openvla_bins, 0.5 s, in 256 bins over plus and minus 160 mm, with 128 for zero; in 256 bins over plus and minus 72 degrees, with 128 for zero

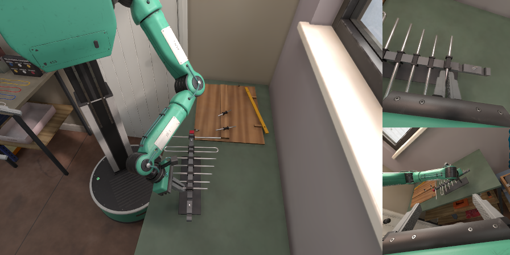R -478 17 560, 87 21 45, -8 95 -29, 110. L -40 230 819, 61 53 58, -3 75 -66, 6. Base. Camera 908, 1 -65 -76

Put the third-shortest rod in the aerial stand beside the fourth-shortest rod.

128 128 128 128 128 128 255 129 127 129 128 128 128 0 128 128 128
